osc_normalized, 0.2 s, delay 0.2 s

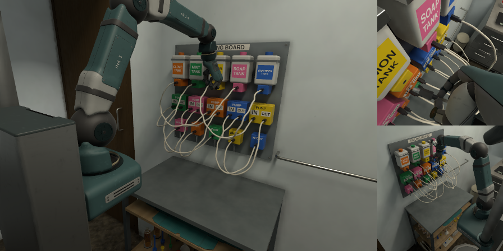R 624 -48 493, 33 56 -76, 1 -81 -59, 0, tips 18 36 106, 19 51 108, 7 45 63. Base. Camera -251 -489 591, 82 50 -28, 53 -85 3

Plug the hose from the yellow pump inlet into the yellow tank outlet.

[0.000, 0.000, 0.000, 0.000, 0.005, -0.002, 0.99, -0.003, -0.020, 0.015, -0.007, 0.016, 0.018, 0.000, 0.000, 0.000, 0.000, 0.000, 0.000]
